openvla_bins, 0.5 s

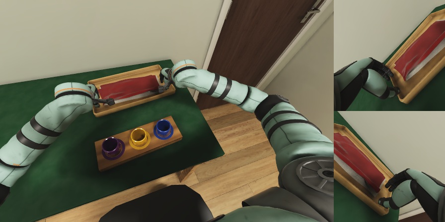R -11 -120 614, -13 42 90, -35 -87 35, 27, tips 13 20 105, 18 59 105, 3 59 105. L -276 -40 540, -12 43 89, 35 86 -37, 27, tips 12 -20 104, 18 -59 105, 4 -58 105. Base. Camera 530, 5 -58 -81

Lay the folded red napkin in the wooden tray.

174 148 94 96 143 126 86 128 128 128 128 128 128 128 128 128 112 154 86 99 142 126 84 128 128 128 128 128 128 128 128 128 128 128 128
